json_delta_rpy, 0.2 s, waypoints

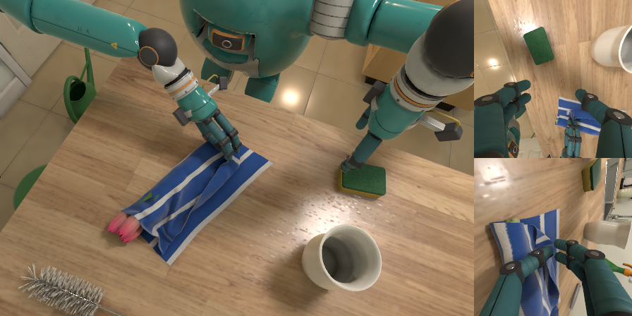R 437 142 48, 22 73 -65, 20 62 76, 2, tips 0 -10 145, 12 10 147, -12 10 147. L 390 354 182, 0 1 -100, 99 -17 0, 70, tips 0 44 145, 12 -42 147, -12 -43 147. Base. Camera 688 223 614, -39 -9 -92, -40 91 8

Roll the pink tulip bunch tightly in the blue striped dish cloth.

{"right": {"position": {"x": -9.9, "y": -36.4, "z": -5.3}, "rotation": {"roll": -5.1, "pitch": 1.3, "yaw": -4.6}, "grip": 0.05, "thumb": {"thumb_x": 0.0, "thumb_y": -4.5, "thumb_z": 1.0}, "index": {"index_x": 0.0, "index_y": -0.1, "index_z": 0.0}, "middle": {"middle_x": 0.0, "middle_y": -0.1, "middle_z": 0.0}}, "left": {"position": {"x": 0.2, "y": -0.2, "z": -0.1}, "thumb": {"thumb_x": 0.0, "thumb_y": 0.3, "thumb_z": 0.0}, "index": {"index_x": 0.0, "index_y": -0.4, "index_z": 0.0}, "middle": {"middle_x": 0.0, "middle_y": -0.4, "middle_z": 0.0}}, "base": {"forward": 0.5, "left": 0.3, "turn_left": 0.0}}
